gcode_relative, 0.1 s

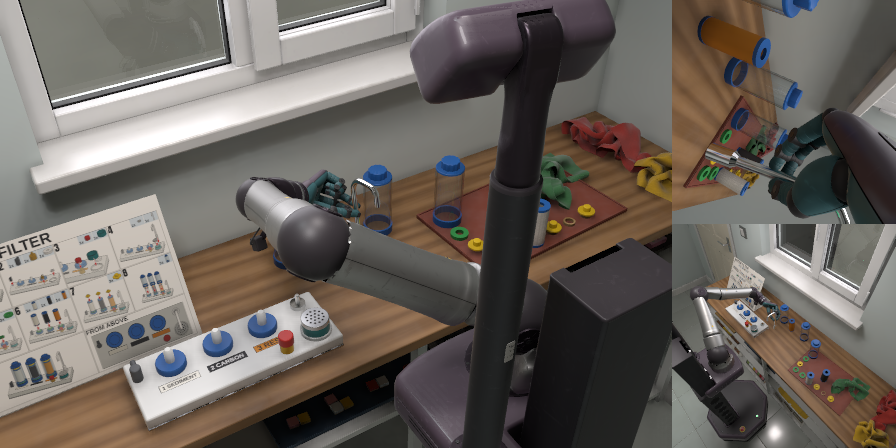R 506 31 1012, -41 -81 -43, 91 -38 -14, 5, tips 14 36 124, 23 57 125, 6 57 125, -10 43 56, -22 42 51. Base. Camera -507 595 1868, 70 -37 -61, -49 -87 -4

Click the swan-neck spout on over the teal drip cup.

G91 G1 X-1.5 Y19.0 Z-1.7 A0.1 B-1.1 C-0.9 S0.0
